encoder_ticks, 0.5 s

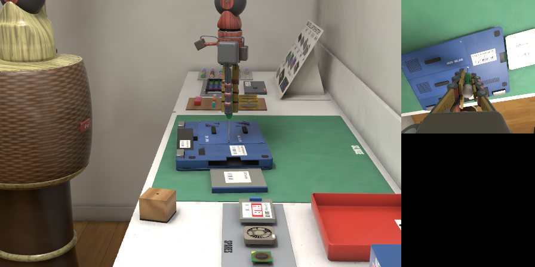R joints 1 25 33 84 0 38 -4, 630 -9 135, -1 0 -100, 6 -100 0, 13. Torso joints 299. Base. Camera 939 -1521 511, -24 93 -28, 97 25 -1
2059,2337,2420,2999,2050,2485,1999,13,299,0,0,2048

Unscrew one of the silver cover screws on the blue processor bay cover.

2058,2341,2422,2995,2048,2485,1230,0,299,0,0,2048
